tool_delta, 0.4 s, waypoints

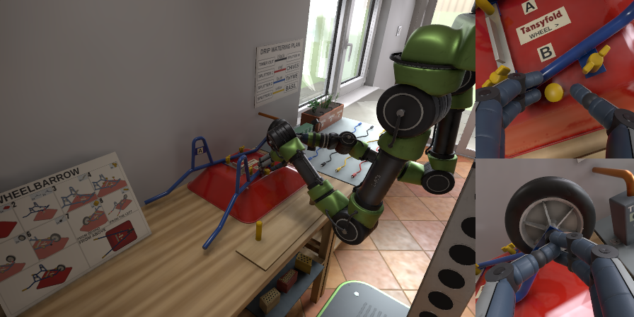R 229 553 1213, -71 21 67, 70 34 63, 0, tips 0 -2 140, 12 3 145, -12 3 145. L 125 610 1037, -39 81 44, 90 24 37, 32, tips 0 26 145, 12 -22 146, -12 -23 147. Base. Camera 730, 0 48 88, 100 -1 0

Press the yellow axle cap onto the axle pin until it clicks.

R500500501t500508496i500494497m500492497 L498502501510529499506t500506502i500500500m500499500 B500500500
